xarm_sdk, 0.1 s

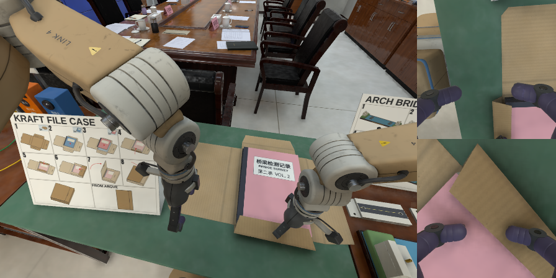R 319 -169 28, 5 -5 -100, -72 69 -7, 39, tips 0 -29 130, 0 27 130. L 258 105 159, -1 -2 -100, 100 -1 -1, 52, tips 0 34 133, 0 -34 133. Base. Head 13 46. Camera 101 17 565, 68 15 -72, 22 -98 0
right.set_servo_cartesian([319.3, -169.1, 28.3, -176.1, -0.3, -134.0])
right.set_gripper_position(266)
right.move_thumb(0.0, -28.6, 129.6)
right.move_index(0.0, 27.4, 130.4)
left.set_servo_cartesian([258.5, 104.6, 159.0, -179.7, 1.2, 89.5])
left.set_gripper_position(348)
left.move_thumb(0.0, 34.3, 132.8)
left.move_index(0.0, -34.0, 133.1)
base.move(0.0, 0.0, 0.0)
head.move(12.5, 45.8)

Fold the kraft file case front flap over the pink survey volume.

right.set_servo_cartesian([317.9, -169.6, 26.9, -176.6, -0.1, -138.1])
right.set_gripper_position(269)
right.move_index(0.0, 27.2, 131.3)
left.set_servo_cartesian([258.5, 104.6, 158.9, -179.7, 1.3, 89.5])
left.set_gripper_position(351)
left.move_thumb(0.0, 34.6, 133.1)
left.move_index(0.0, -34.3, 133.2)
base.move(0.0, -0.1, 0.0)
head.move(12.4, 45.8)
